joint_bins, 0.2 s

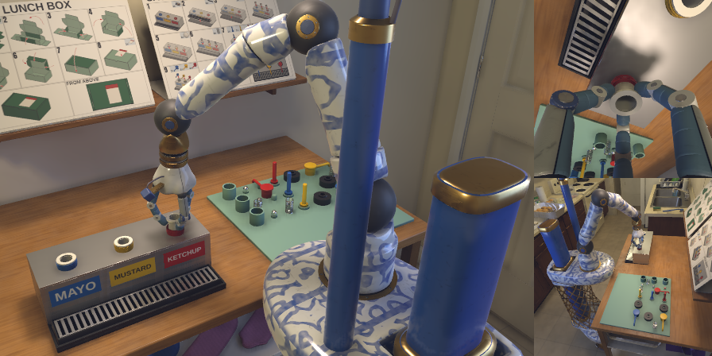R joints -5 22 39 115 -22 46 58, 391 250 143, 7 2 -100, 100 -2 7, 29, tips 0 -20 146, 21 12 147, -20 12 147. Torso joints 578. Base. Camera -550 630 790, 73 -49 -47, -54 -84 2

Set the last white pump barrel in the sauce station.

128 128 128 128 128 128 128 66 128 123 128 132 130 128 124 131 128 128 128 128 128
